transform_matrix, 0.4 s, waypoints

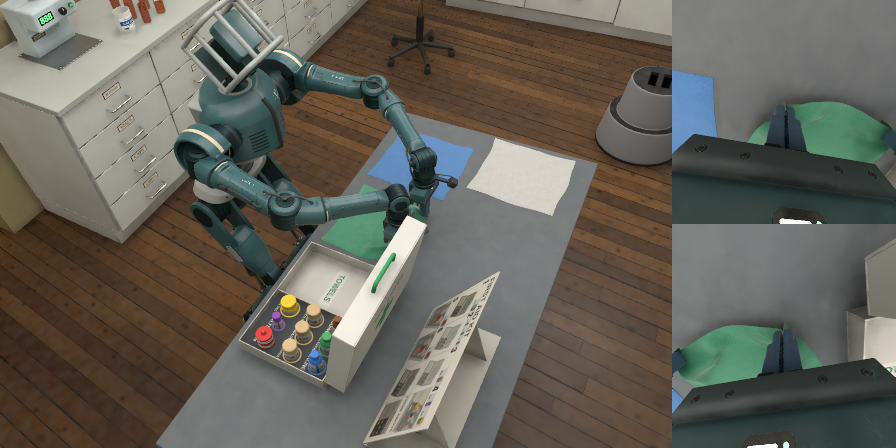R 605 -87 42, 7 1 -100, -4 -100 -1, 2. L 611 79 43, 7 0 -100, -2 -100 0, 2. Base. Camera 1033 -1070 1343, -37 56 -74, 88 48 -8
right matrix: 0.997 -0.036 0.066 0.605 -0.036 -0.999 0.008 -0.087 0.065 -0.010 -0.998 0.042; gripper: 0.002
left matrix: 0.997 -0.022 0.068 0.611 -0.022 -1.000 -0.002 0.079 0.068 0.001 -0.998 0.043; gripper: 0.002
base: 0.000 0.000 0.000

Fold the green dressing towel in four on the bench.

right matrix: 0.987 -0.035 0.154 0.580 -0.036 -0.999 0.007 -0.090 0.154 -0.012 -0.988 0.076; gripper: 0.000
left matrix: 0.986 -0.022 0.163 0.585 -0.021 -1.000 -0.002 0.084 0.163 -0.001 -0.987 0.076; gripper: 0.000
